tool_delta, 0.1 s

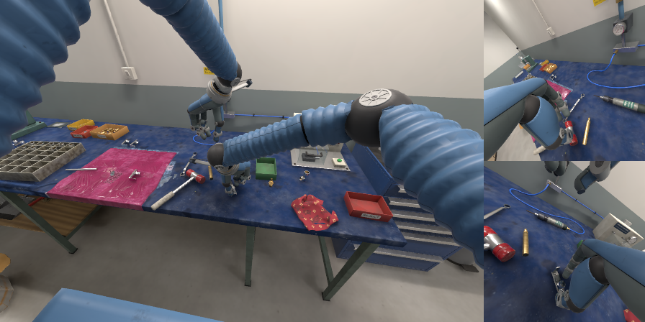R -39 605 608, 1 100 -1, 40 1 92, 24, tips 26 40 198, 28 110 200, 11 70 120, -18 64 106. L -144 380 716, 0 100 0, 83 0 -56, 34, tips 26 -45 198, 42 -105 200, 11 -105 199, -18 -65 106. Camera 640, 0 59 80, 100 0 0

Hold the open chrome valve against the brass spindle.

R500500479500500500501t500501500i500499500m500500500r500500500 L500500500500500500501t500500500i500500500m500500500r500500500
